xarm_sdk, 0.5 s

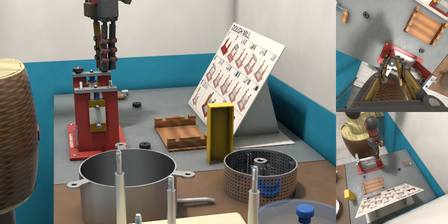R 395 59 201, 0 0 -100, 38 -93 0, 27. Camera 126 -1412 523, 28 91 -30, 95 -30 -1
arm.set_servo_cartesian([395.5, 58.8, 201.4, -179.8, 0.2, 22.3])
arm.set_gripper_position(174)

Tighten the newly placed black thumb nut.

arm.set_servo_cartesian([397.6, 57.1, 201.7, -179.9, 0.1, 22.2])
arm.set_gripper_position(271)
